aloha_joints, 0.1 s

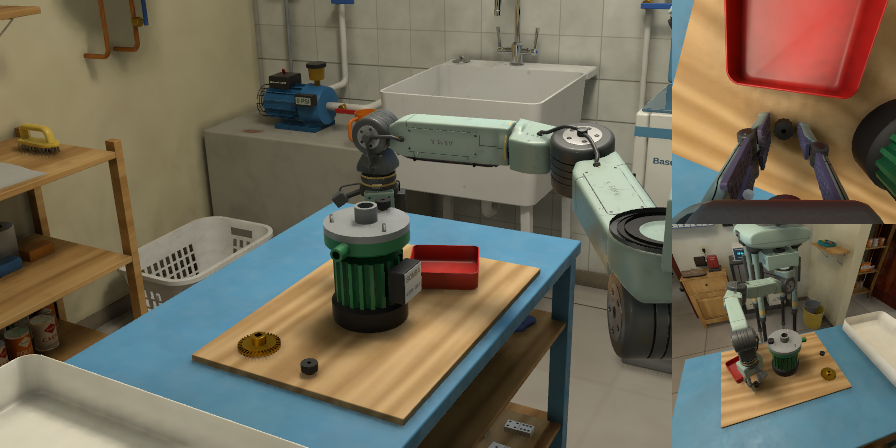R joints 70 103 -94 69 -77 91 -24, 738 -362 40, -1 0 -100, -39 92 0, 35. Torso joints 582. Base. Camera 170 943 676, 42 -83 -37, -90 -43 -6
[1.221, 1.789, -1.649, 1.206, -1.342, 1.582, -0.421, 0.29, 0.582, 0.000, 0.000, 0.000]

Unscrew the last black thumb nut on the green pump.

[1.211, 1.837, -1.619, 1.171, -1.310, 1.635, -0.438, 0.29, 0.582, 0.000, 0.000, 0.000]
